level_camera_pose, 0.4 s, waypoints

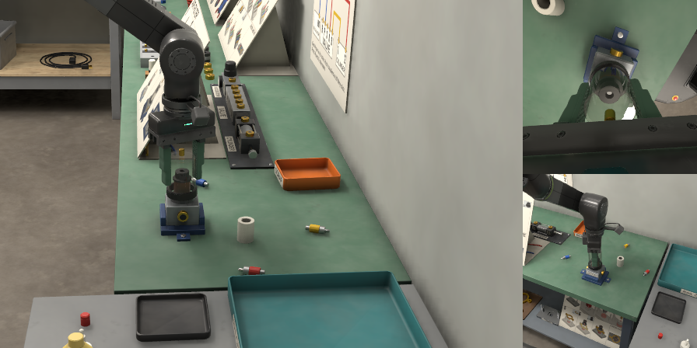R -117 652 1438, 0 100 0, -86 0 -51, 50. Base. Camera 752, 2 41 91, 100 -4 0
R471663609500600500414500449050 B500500500

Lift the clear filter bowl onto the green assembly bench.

R471651609500600500411500454041
